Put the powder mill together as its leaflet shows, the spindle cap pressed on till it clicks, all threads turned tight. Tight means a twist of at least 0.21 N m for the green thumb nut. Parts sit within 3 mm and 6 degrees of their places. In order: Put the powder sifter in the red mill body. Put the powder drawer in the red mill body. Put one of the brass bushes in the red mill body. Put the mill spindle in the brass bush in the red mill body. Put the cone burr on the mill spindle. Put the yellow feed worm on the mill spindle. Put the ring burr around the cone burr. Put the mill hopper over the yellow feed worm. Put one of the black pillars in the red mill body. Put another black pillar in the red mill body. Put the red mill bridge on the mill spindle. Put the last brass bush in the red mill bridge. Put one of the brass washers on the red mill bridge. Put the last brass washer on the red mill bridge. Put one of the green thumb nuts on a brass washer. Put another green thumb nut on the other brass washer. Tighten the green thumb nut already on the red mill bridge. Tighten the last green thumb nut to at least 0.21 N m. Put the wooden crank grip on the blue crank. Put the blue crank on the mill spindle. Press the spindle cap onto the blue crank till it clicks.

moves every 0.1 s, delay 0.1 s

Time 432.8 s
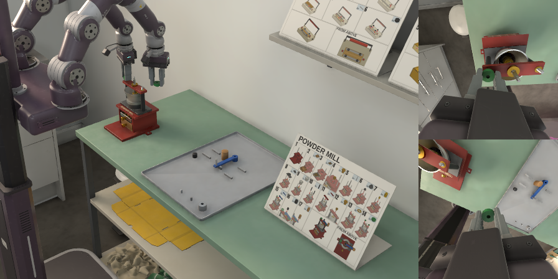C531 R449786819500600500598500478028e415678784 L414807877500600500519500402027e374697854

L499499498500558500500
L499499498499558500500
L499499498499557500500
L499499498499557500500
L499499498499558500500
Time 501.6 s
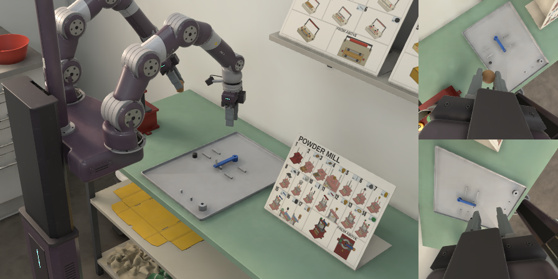C531 R519787747500600500467500406038e477686713 L473782810547588494488500401027e410681782

hold
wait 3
L500499499
hold
hold
hold
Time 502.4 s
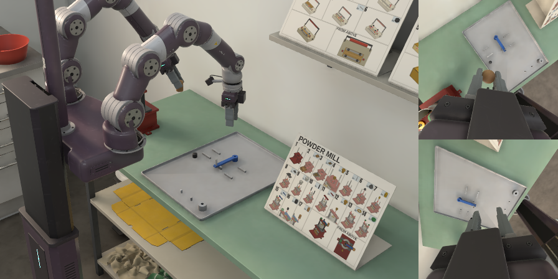C531 R519787747500600500467500406038e477686712 L473782810547588494488500401027e410680782

R500504504500497499503
R501511509499493497500
R502521518498488494500
R503531526498483492500
R504536532499480490500
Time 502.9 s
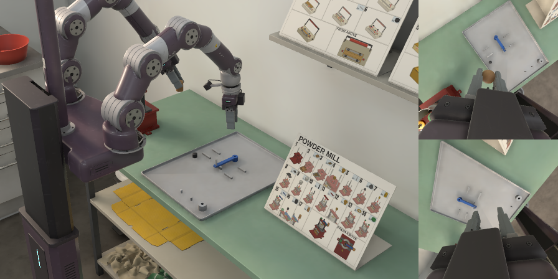C531 R520794753506600499479500402041e478690716 L473782809547588495488500401027e410680782

R505539535500478489500
R505540536501477488500
R504540536502477488500
R504540537503477488500
R504540538504477489500
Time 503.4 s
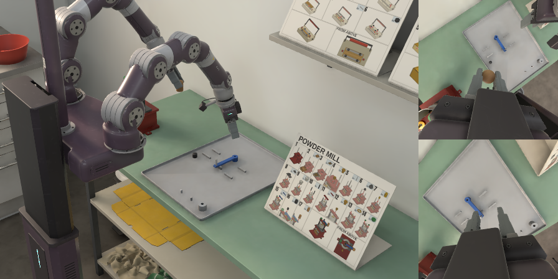C531 R524818773526596506523499403041e478712732 L473782810547588495488500401027e410680782

R504539538505477489500
R504538537506478489500
R503534533506480491500
R502527527505484493500
R501518518505488494500
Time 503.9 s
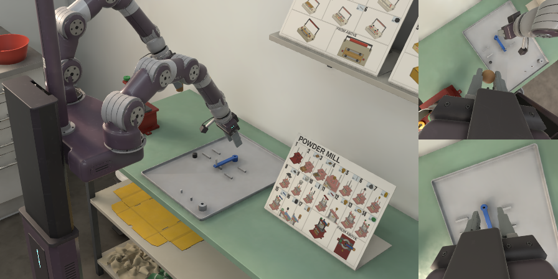C531 R526837792536590524557499418041e477734739 L473782810547588495488500401027e410680782

R501510511504492496500
R501505505
R500501501
R500499500
hold
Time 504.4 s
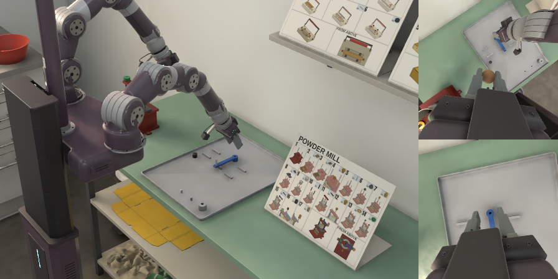C531 R527840795537588529562500422041e477739739 L473782810547588494488500401027e410680782

hold
hold
R500504499
R500510498499500500500
R499518498
R499522499
